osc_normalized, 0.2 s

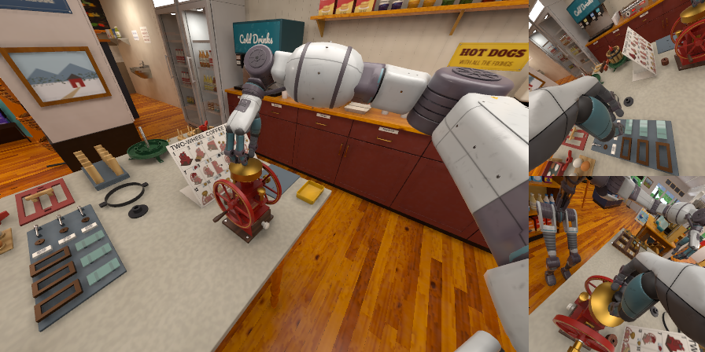R 669 -157 320, 0 0 -100, -56 83 0, 27, tips 22 34 153, 34 82 154, 9 82 154. L 663 424 338, 1 1 -100, -85 53 0, 13, tips 22 -41 154, 34 -75 155, 9 -75 155. Base. Head -22 37. Camera 212 -33 599, 74 -30 -61, -38 -93 0

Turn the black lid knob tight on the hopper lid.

[0.002, -0.002, -0.003, 0.003, -0.006, 0.594, 0.57, -0.008, 0.011, 0.000, 0.000, 0.000, 0.000, 0.000, -0.011, 0.001, 0.000, 0.000, 0.000, 0.000, 0.000, 0.000, 0.78, 0.000, 0.000, 0.000, 0.000, 0.000, 0.000, 0.000, 0.000, 0.000, 0.000, 0.000, 0.000, 0.000, 0.000]
